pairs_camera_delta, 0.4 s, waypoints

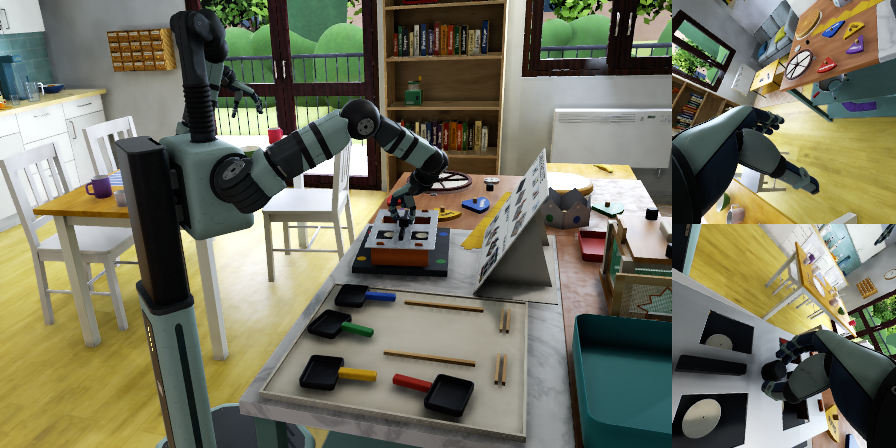R 189 -15 1577, 6 93 36, -68 -23 69, 35, tips 12 15 104, 20 63 105, 5 63 105, -8 34 55. L -300 -375 1905, 5 93 36, -86 23 -46, 81, tips 13 10 103, 18 -89 104, 3 -89 105, -11 -90 102. Base. Camera 1518, -5 -93 -36

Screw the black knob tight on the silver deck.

R: position x=+0 y=+0 z=+1 rotation rx=-0.1 ry=-0.1 rz=+0.0 grip=-8 thumb thumb_x=+0 thumb_y=+5 thumb_z=+0 index index_x=+0 index_y=-4 index_z=+0 middle middle_x=+0 middle_y=-4 middle_z=+0 ring ring_x=+0 ring_y=+0 ring_z=+0 | L: position x=+0 y=+0 z=+0 | base forward=+0 left=+0 turn_left=+0.0
